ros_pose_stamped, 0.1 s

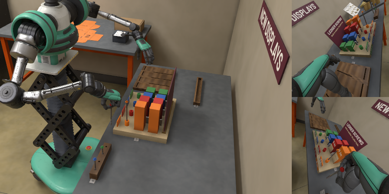R 406 -265 984, 2 8 -100, 69 72 7, 0, tips 18 35 106, 19 52 109, 7 44 66, -10 40 58, -22 41 53. L 421 329 952, 12 -10 -99, -72 67 -15, 96, tips 15 12 123, 21 -105 124, 4 -107 126, -13 -107 122, -28 -105 102. Base. Camera 764 -1321 1804, -15 81 -56, 97 22 5
right_pose: {position: {x: 0.4063, y: -0.2647, z: 0.9835}, orientation: {x: -0.375, y: -0.926, z: -0.041, w: 0.004}}
right_gripper: {position: 0.0000}
right_thumb: {thumb_x: 0.0175, thumb_y: 0.0351, thumb_z: 0.1064}
right_index: {index_x: 0.0191, index_y: 0.0519, index_z: 0.1085}
right_middle: {middle_x: 0.0066, middle_y: 0.0438, middle_z: 0.0659}
right_ring: {ring_x: -0.0098, ring_y: 0.0400, ring_z: 0.0585}
right_little: {little_x: -0.0215, little_y: 0.0407, little_z: 0.0531}
left_pose: {position: {x: 0.4211, y: 0.3293, z: 0.9515}, orientation: {x: -0.399, y: 0.914, z: -0.069, w: 0.035}}
left_gripper: {position: 0.0960}
left_thumb: {thumb_x: 0.0149, thumb_y: 0.0120, thumb_z: 0.1230}
left_index: {index_x: 0.0215, index_y: -0.1053, index_z: 0.1244}
left_middle: {middle_x: 0.0042, middle_y: -0.1067, middle_z: 0.1256}
left_ring: {ring_x: -0.0128, ring_y: -0.1069, ring_z: 0.1220}
left_little: {little_x: -0.0281, little_y: -0.1046, little_z: 0.1021}
base: {forward: 0.0000, left: 0.0000, turn_left: 0.000}

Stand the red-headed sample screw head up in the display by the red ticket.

right_pose: {position: {x: 0.4145, y: -0.2107, z: 0.9943}, orientation: {x: -0.375, y: -0.926, z: -0.044, w: 0.005}}
right_thumb: {thumb_x: 0.0199, thumb_y: 0.0538, thumb_z: 0.0950}
right_index: {index_x: 0.0231, index_y: 0.0341, index_z: 0.0948}
right_middle: {middle_x: 0.0066, middle_y: 0.0438, middle_z: 0.0644}
right_ring: {ring_x: -0.0098, ring_y: 0.0408, ring_z: 0.0576}
right_little: {little_x: -0.0214, little_y: 0.0409, little_z: 0.0521}
left_pose: {position: {x: 0.4212, y: 0.3292, z: 0.9516}, orientation: {x: -0.399, y: 0.914, z: -0.069, w: 0.035}}
left_gripper: {position: 0.0958}
left_thumb: {thumb_x: 0.0150, thumb_y: 0.0121, thumb_z: 0.1233}
left_index: {index_x: 0.0214, index_y: -0.1052, index_z: 0.1246}
left_middle: {middle_x: 0.0043, middle_y: -0.1069, middle_z: 0.1256}
left_ring: {ring_x: -0.0127, ring_y: -0.1063, ring_z: 0.1216}
left_little: {little_x: -0.0280, little_y: -0.1048, little_z: 0.1022}
base: {forward: 0.0002, left: -0.0001, turn_left: 0.000}
